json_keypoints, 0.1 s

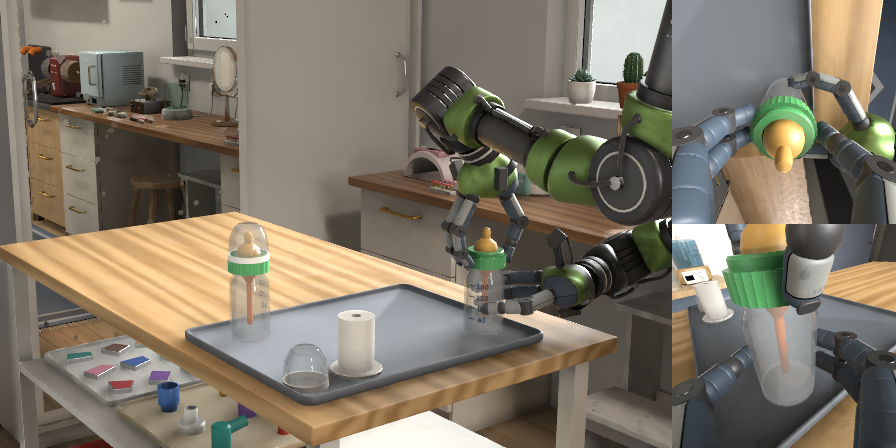R 482 171 49, 55 82 -18, 83 -56 0, 51, tips 0 -34 145, 12 33 146, -12 34 146. L 486 176 119, 0 1 -100, -23 -97 0, 52, tips 0 36 145, 12 -33 146, -12 -34 147. Base. Camera -556 1227 497, 78 -58 -22, -60 -80 0
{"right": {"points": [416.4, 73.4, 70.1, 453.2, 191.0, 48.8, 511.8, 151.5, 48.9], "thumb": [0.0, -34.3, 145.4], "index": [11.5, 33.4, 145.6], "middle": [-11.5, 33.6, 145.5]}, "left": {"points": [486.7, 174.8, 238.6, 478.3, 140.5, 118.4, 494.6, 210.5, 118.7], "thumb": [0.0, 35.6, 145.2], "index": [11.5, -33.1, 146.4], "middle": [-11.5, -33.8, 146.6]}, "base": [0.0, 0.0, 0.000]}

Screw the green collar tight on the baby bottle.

{"right": {"points": [416.9, 72.8, 70.0, 458.7, 186.8, 49.0, 505.4, 156.0, 49.0], "thumb": [0.0, -2.7, 135.2], "index": [11.5, 7.9, 137.9], "middle": [-11.5, 7.1, 138.4]}, "left": {"points": [486.7, 175.5, 239.0, 477.7, 148.7, 118.9, 495.1, 203.3, 119.1], "thumb": [0.0, 21.9, 142.9], "index": [11.5, -23.7, 145.0], "middle": [-11.5, -23.5, 145.4]}}
